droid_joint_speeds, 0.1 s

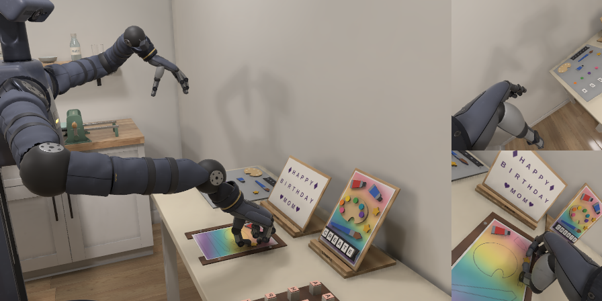R joints 45 74 -58 87 67 -42 19, 560 -490 0, 0 0 -100, 100 -4 0, 6, tips 17 32 107, 18 60 108, 7 45 62, -10 43 56, -22 42 51. L joints 98 49 -71 120 72 -96 67, 498 168 280, 0 0 -100, -100 0 0, 96, tips 15 12 123, 21 -106 124, 4 -106 125, -13 -107 122, -28 -104 102. Torso joints 634. Camera 254 -1282 495, 28 91 -29, 95 -30 -4

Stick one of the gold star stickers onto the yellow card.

[0.01, 0.01, 0.01, 0.01, 0.01, -0.02, 0.00, 0.94, 0.000, -0.015, 0.005, 0.000, 0.025, 0.005, 0.000, 0.000, 0.000, 0.000, 0.000, 0.000, 0.000, 0.000, 0.000, 0.00, 0.00, 0.00, 0.00, 0.00, 0.00, 0.00, 0.00, 0.000, 0.000, 0.000, 0.000, 0.000, 0.000, 0.000, 0.000, 0.000, 0.000, 0.000, 0.000, 0.000, 0.000, 0.000, 0.000]
